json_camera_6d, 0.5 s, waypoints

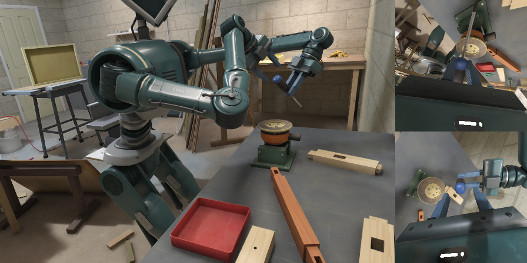R 252 -208 891, 70 52 49, 60 -80 -1, 56. L 334 -150 945, -50 85 18, 32 37 -87, 24. Base. Camera 1227, -10 -93 -34
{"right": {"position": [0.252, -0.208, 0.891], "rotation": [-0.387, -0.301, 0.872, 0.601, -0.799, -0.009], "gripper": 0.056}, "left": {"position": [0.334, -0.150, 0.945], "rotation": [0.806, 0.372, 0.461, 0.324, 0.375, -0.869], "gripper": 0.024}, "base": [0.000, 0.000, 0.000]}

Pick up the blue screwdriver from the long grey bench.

{"right": {"position": [0.261, -0.200, 0.897], "rotation": [-0.314, -0.385, 0.868, 0.643, -0.759, -0.104], "gripper": 0.056}, "left": {"position": [0.334, -0.150, 0.945], "rotation": [0.806, 0.372, 0.460, 0.324, 0.374, -0.869], "gripper": 0.000}, "base": [0.000, 0.000, 0.000]}
